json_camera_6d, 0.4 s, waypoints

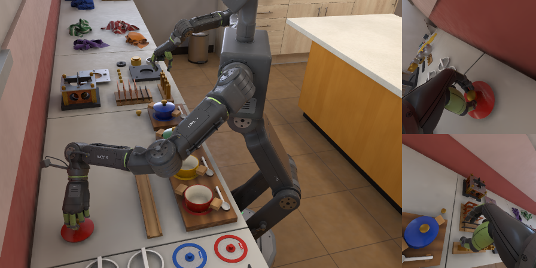R -185 -314 1708, -3 83 56, -99 -8 6, 42, tips 15 18 124, 23 75 125, 6 76 125, -10 40 66, -22 39 60. L -401 279 1140, -4 83 56, -6 -56 82, 23, tips 15 -25 124, 24 -63 126, 7 -63 126, -10 -40 66, -22 -39 59. Base. Camera 936, 4 -83 -56
{"right": {"position": [-0.185, -0.314, 1.708], "rotation": [-0.098, 0.553, -0.828, -0.995, -0.081, 0.065], "gripper": 0.042, "thumb": [0.015, 0.018, 0.124], "index": [0.023, 0.075, 0.125], "middle": [0.006, 0.076, 0.125], "ring": [-0.010, 0.040, 0.066], "little": [-0.022, 0.039, 0.060]}, "left": {"position": [-0.401, 0.279, 1.140], "rotation": [-0.998, 0.001, -0.067, -0.056, -0.565, 0.823], "gripper": 0.023, "thumb": [0.015, -0.025, 0.124], "index": [0.024, -0.063, 0.126], "middle": [0.007, -0.063, 0.126], "ring": [-0.010, -0.040, 0.066], "little": [-0.022, -0.039, 0.059]}, "base": [0.000, 0.000, 0.000]}

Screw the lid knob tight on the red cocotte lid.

{"right": {"position": [-0.184, -0.314, 1.709], "rotation": [-0.098, 0.552, -0.828, -0.995, -0.081, 0.065], "gripper": 0.042, "thumb": [0.015, 0.018, 0.124], "index": [0.024, 0.076, 0.125], "middle": [0.006, 0.076, 0.125], "ring": [-0.010, 0.040, 0.066], "little": [-0.021, 0.039, 0.060]}, "left": {"position": [-0.401, 0.282, 1.142], "rotation": [-0.998, -0.063, 0.027, 0.057, -0.561, 0.826], "gripper": 0.005, "thumb": [0.017, -0.042, 0.120], "index": [0.023, -0.057, 0.123], "middle": [0.006, -0.057, 0.122], "ring": [-0.010, -0.040, 0.061], "little": [-0.020, -0.039, 0.056]}, "base": [0.000, 0.000, 0.000]}
